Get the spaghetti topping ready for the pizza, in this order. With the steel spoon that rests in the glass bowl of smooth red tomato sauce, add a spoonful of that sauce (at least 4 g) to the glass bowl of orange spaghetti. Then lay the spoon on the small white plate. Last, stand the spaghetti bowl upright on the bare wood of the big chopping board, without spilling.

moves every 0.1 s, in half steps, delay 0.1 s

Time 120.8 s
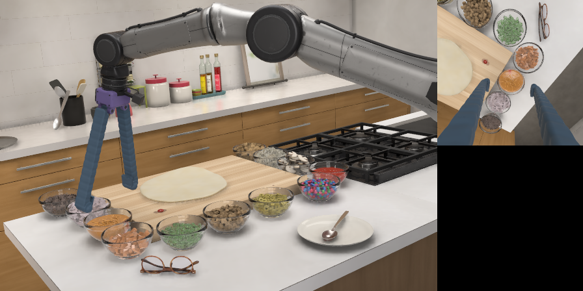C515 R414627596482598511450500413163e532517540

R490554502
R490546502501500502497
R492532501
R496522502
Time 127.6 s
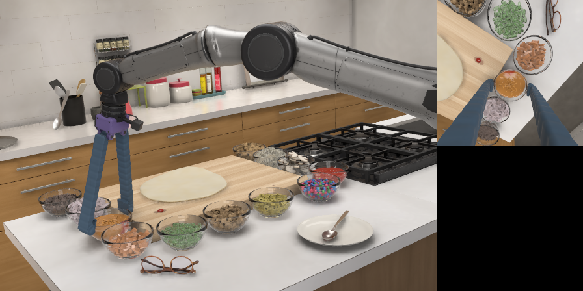C515 R411641597481598511450500413135e529524542

hold
hold
hold
hold
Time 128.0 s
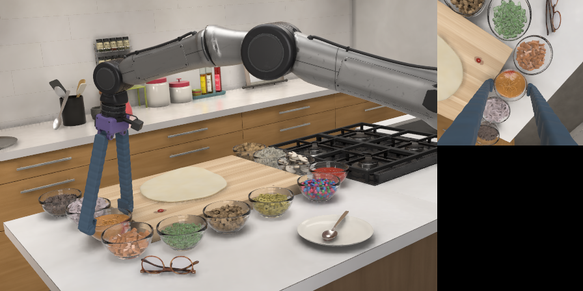C515 R411641597481598511450500413135e529524542

hold
hold
hold
hold
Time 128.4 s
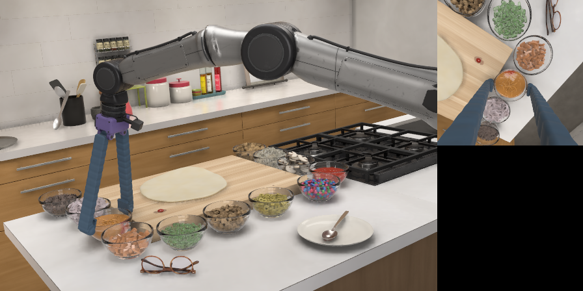C515 R411641597481598511450500413135e530524542

hold
hold
hold
hold
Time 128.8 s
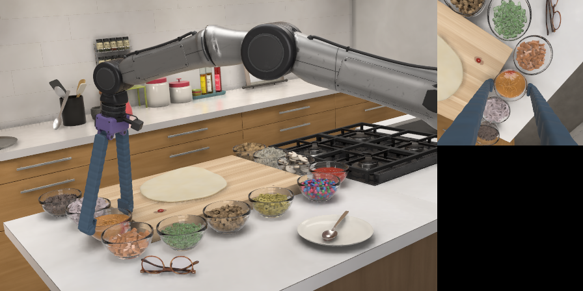C515 R411641597481598511450500413135e530524542

R501496497
R501492497
R501488497
R500482500
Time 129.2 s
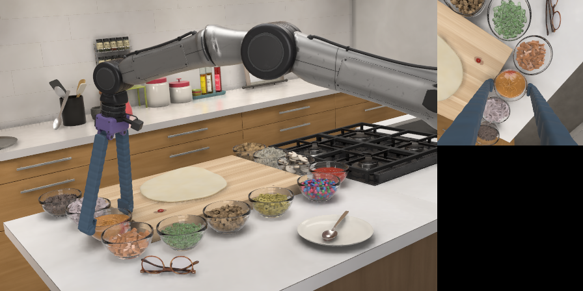C515 R411641597481598511450500413135e530524542

R500480500
R502482499
hold
R501484497
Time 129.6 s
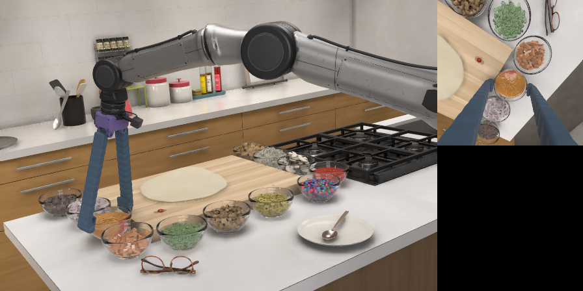C515 R411639597481598511450500413135e530524542

hold
hold
hold
hold
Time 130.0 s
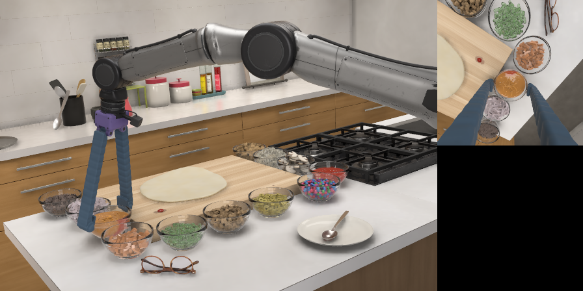C515 R411638597481598511450500413135e530524542

R504490498
hold
hold
hold
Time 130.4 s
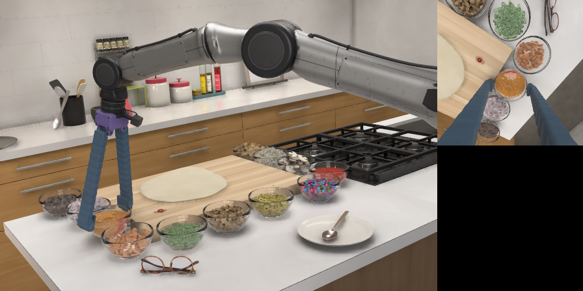C515 R411638597481598511450500413135e530523542

hold
hold
hold
hold
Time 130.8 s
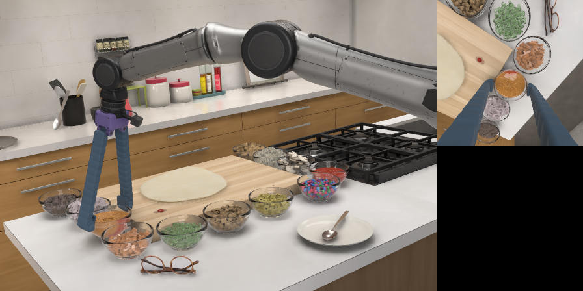C515 R411638597481598511450500413135e530523542

hold
hold
hold
R502492499
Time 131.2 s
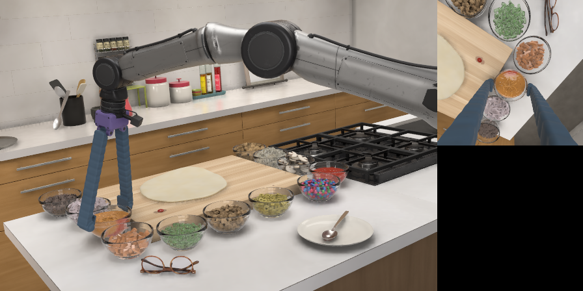C515 R411638597481598511450500413135e530523542

hold
hold
hold
hold
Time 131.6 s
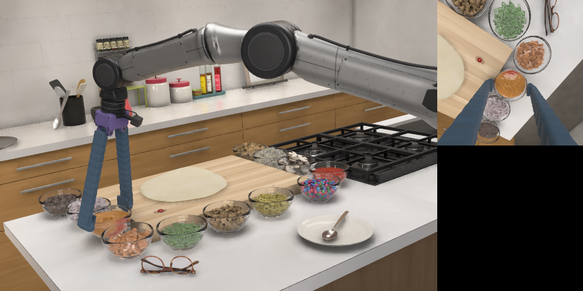C515 R411638597481598511450500413135e530523542

hold
hold
hold
hold
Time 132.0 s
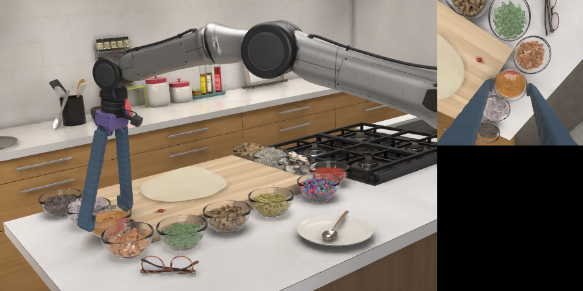C515 R411638597481598511450500413135e530523542

hold
hold
hold
hold
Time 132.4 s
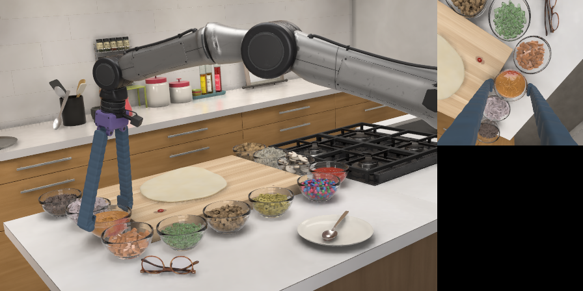C515 R411638597481598511450500413135e530523542

hold
hold
hold
hold
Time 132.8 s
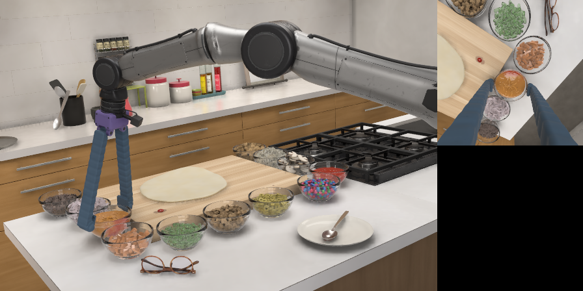C515 R411638597481598511450500413135e530523542

hold
hold
hold
hold
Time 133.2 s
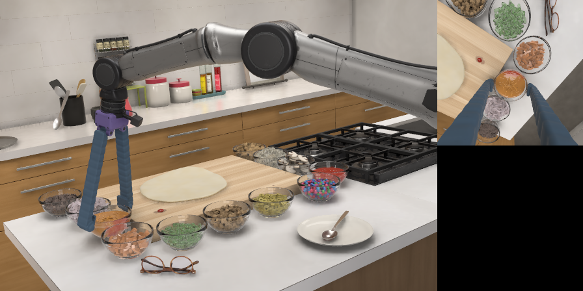C515 R411638597481598511450500413135e530523542

hold
hold
hold
hold
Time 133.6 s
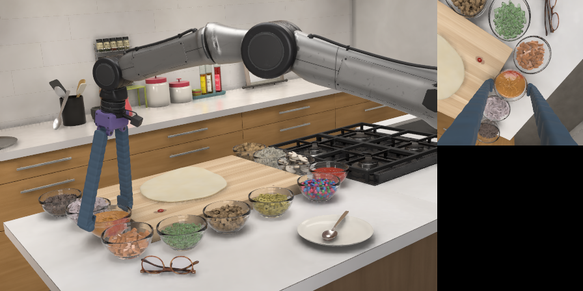C515 R411638597481598511450500413135e530523542

hold
hold
hold
hold
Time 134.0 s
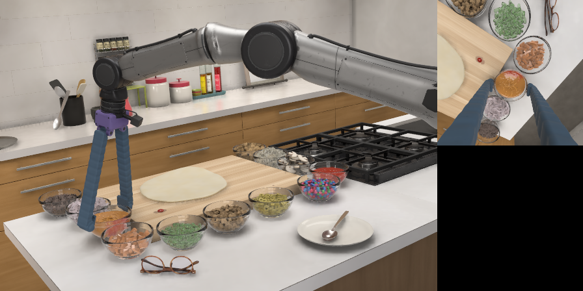C515 R411638597481598511450500413135e530523542

hold
hold
hold
hold
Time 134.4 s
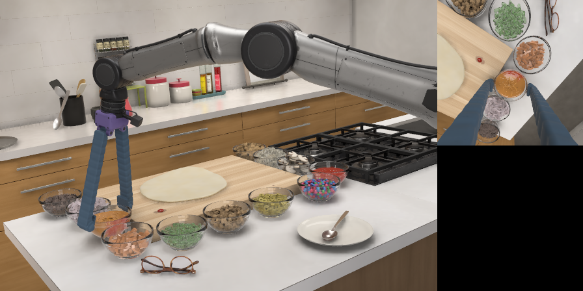C515 R411638597481598511450500413135e530523542

R504486498
R504478498
R503464497
R501454497499502498500
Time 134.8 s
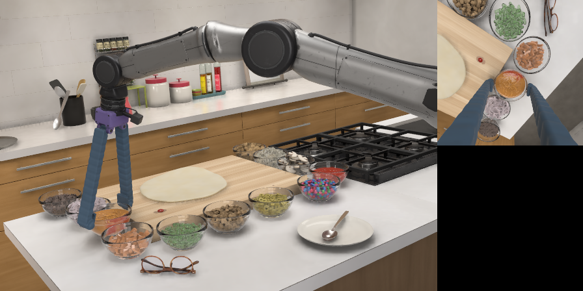C515 R411635597481598511450500413135e530522541

R504444498
R504440500
R514434507
R527440512
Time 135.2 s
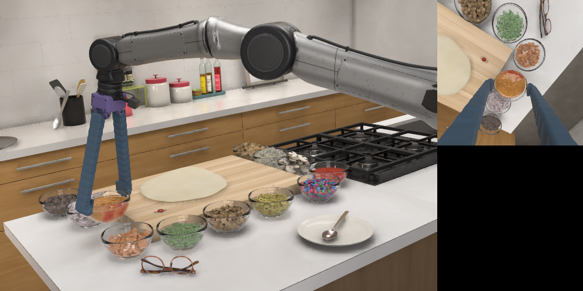C515 R412623598482598511450500414135e530522542

R544458524
R560470537
R577482545
R583488549
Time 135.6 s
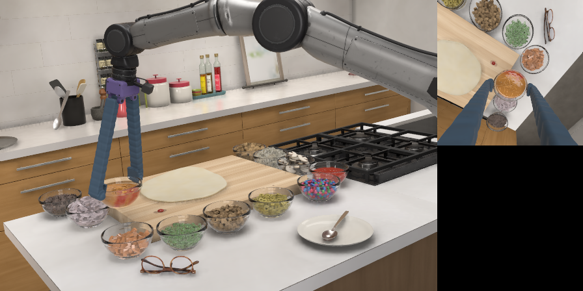C515 R424618606481598511450500414135e540505545

R584492551
R583492549
R583494549
R584492551
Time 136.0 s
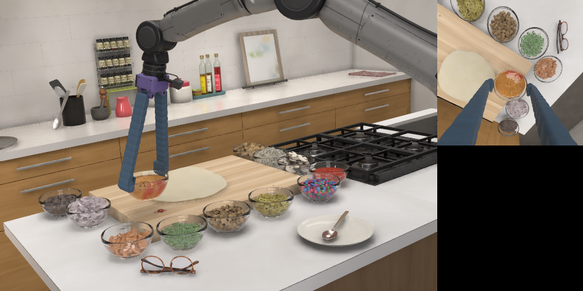C515 R442618617481598511450499414135e552491550

R584490551
R584492551
R584492552
R584492551
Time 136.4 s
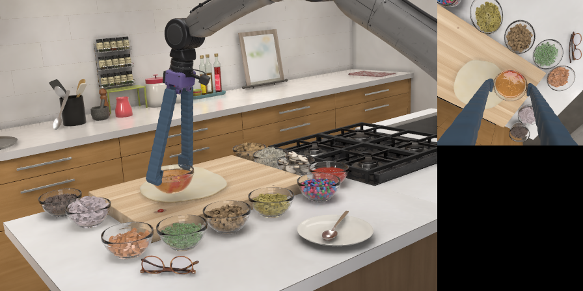C515 R460618629481598510450499414135e563483555

R584492551
R584494551
R584492551
R584492551
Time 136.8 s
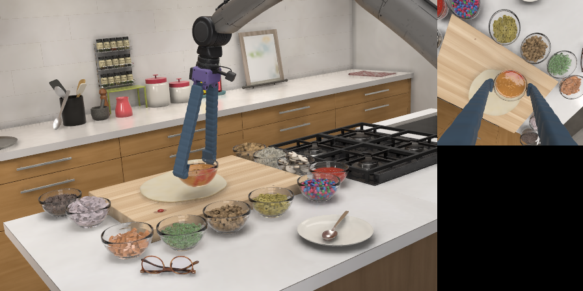C515 R478619641481598510450499414135e574478561

R584492551
R584494551501500497500
R583494549
R582492551
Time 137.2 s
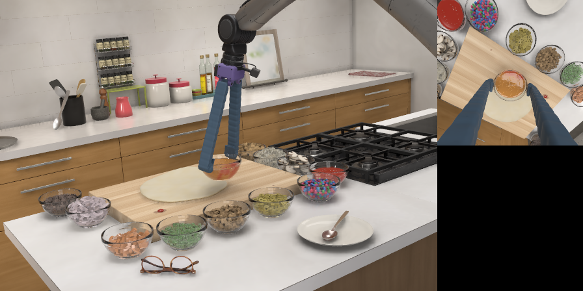C515 R496619653481598510450499413135e583475566

R584492551
R584494551
R577492547
R571492541
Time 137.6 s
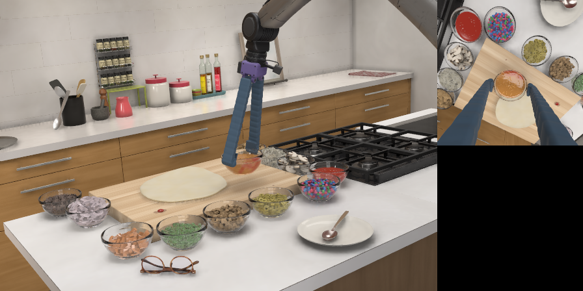C515 R514619664481598510450499413135e592474572

R561496534
R547502527
R532512519
R519522509
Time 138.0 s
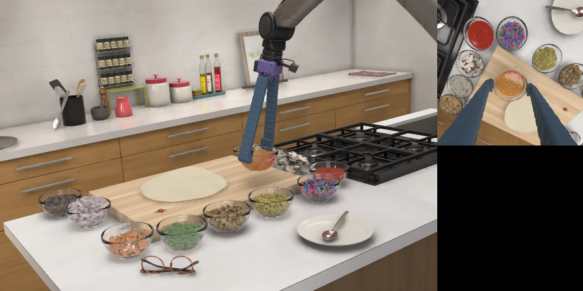C515 R524621671481598510450499413135e597474576

R510526502
R504526498
R501520497
R501516497
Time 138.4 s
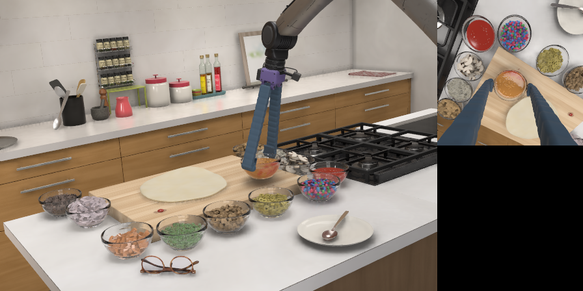C515 R525628672482598511450500414135e596477578

R504508498
R504504498
R501498497
R501496497
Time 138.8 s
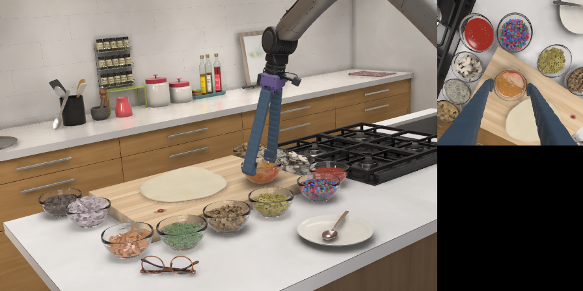C515 R525630672481598511450500414135e596477578

hold
hold
hold
hold
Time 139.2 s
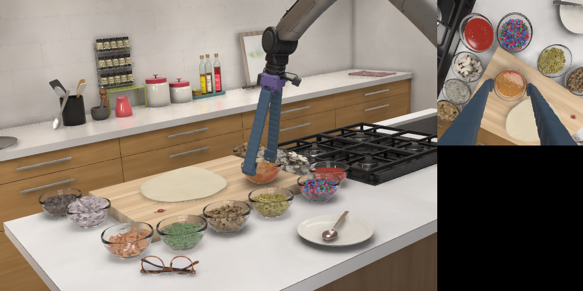C515 R525630672481598511450500414135e596477578

hold
hold
hold
R501492497
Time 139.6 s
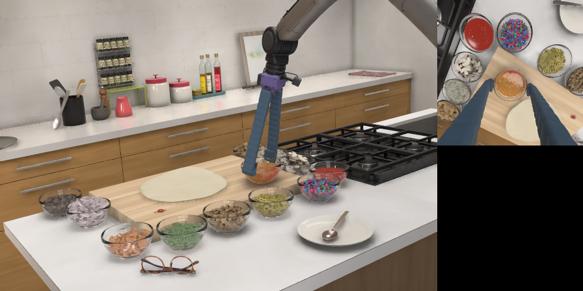C515 R526630672482598511450500414135e596477578

hold
hold
hold
R502496499501500502533
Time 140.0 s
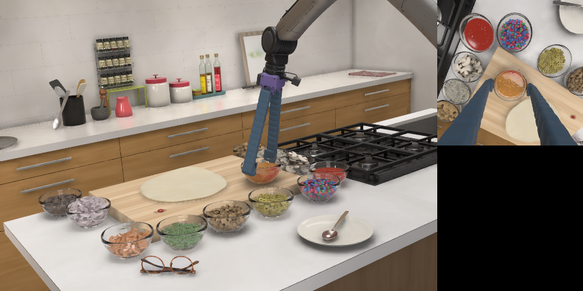C515 R525630672482598510450500413135e596478578

hold
hold
hold
hold
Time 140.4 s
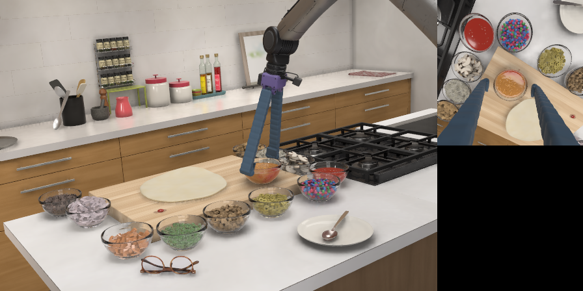C515 R525630672481598511450500414168e596477578

R501488497499500498500
R501476497499500498504
R501450497
R502422499500500500506
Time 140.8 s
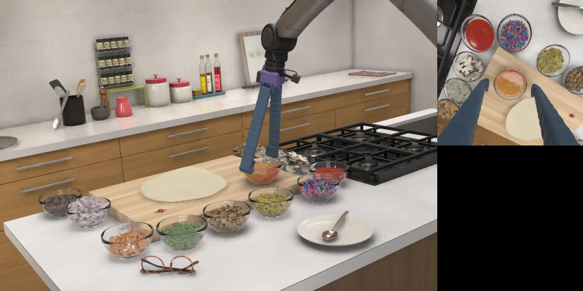C515 R525625672482598510450500414168e597476577

R501404497
R501404497500500500507
R501424497
R501448497
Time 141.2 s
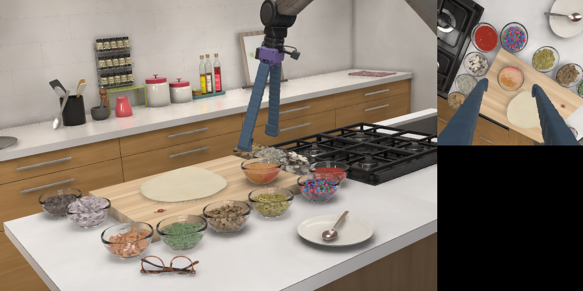C515 R525606672482598511450500414175e600470572

R502474499
hold
R502496499
hold
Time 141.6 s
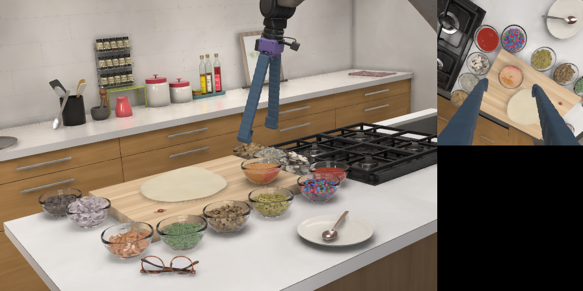C515 R525603672482598510450500414175e600470572

hold
hold
hold
hold
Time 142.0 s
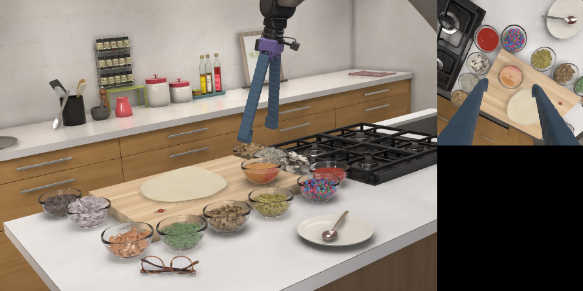C515 R525603672482598510450500414175e600470572

hold
hold
hold
hold
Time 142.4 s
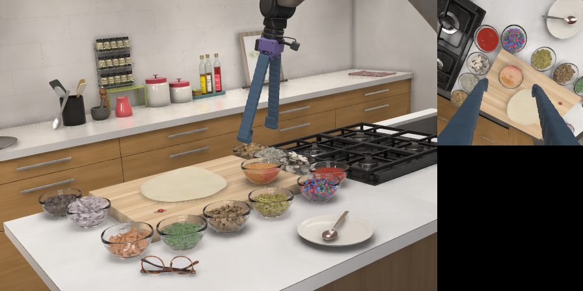C515 R525603672482598510450500414175e600470572

hold
hold
hold
hold
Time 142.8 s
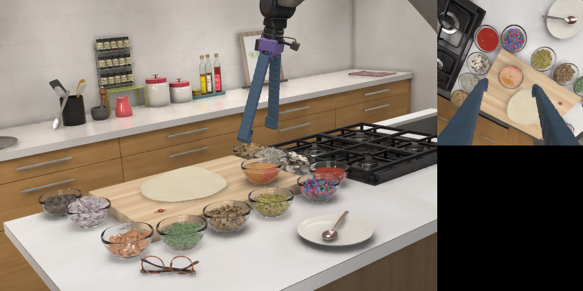C515 R525603672482598510450500414175e600470572

hold
hold
hold
hold
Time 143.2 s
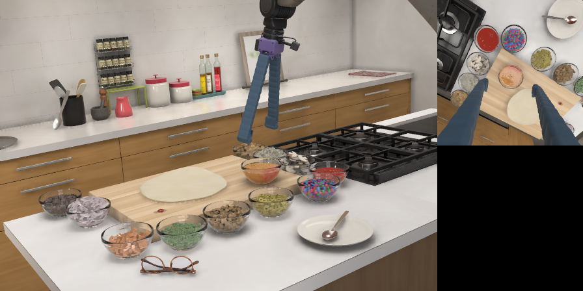C515 R525603672482598510450500414175e600470572

hold
hold
hold
hold
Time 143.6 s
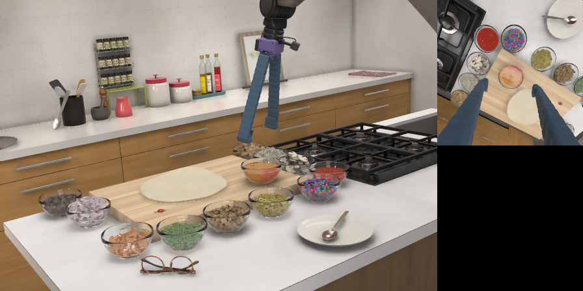C515 R525603672482598510450500414175e600470572

hold
hold
hold
hold
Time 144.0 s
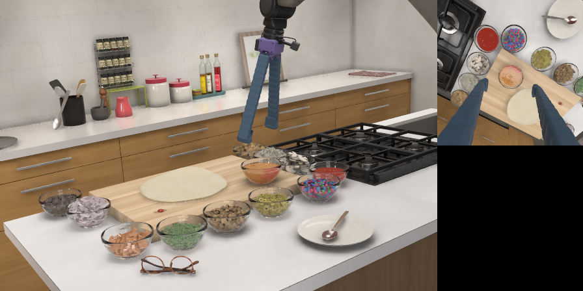C515 R525603672482598510450500414175e600470572

done
